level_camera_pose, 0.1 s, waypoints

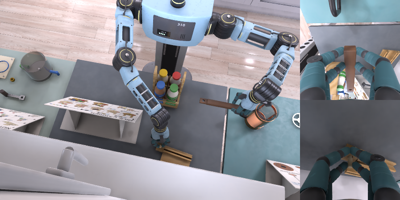R 67 1239 264, 4 95 -31, 99 0 13, 0, tips 19 -6 130, 19 6 130, -19 12 131, -19 -12 131. L 420 1052 391, -19 98 4, -22 0 -97, 18, tips 18 17 130, 19 -17 129, -19 -16 130, -19 17 130. Base. Camera 1286, 1 93 37, 100 -1 0
R517810316504595469599500513000t500500500i500500500m500500500r500500500 L605763348481598504478500403018t500500500i500500500m500500500r500500500 B500500500

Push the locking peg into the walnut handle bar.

R517805316504595470599499513000t500501500i500499499m500494498r500505498 L604760350481598504478500403002t500486495i500528486m500526487r500469483
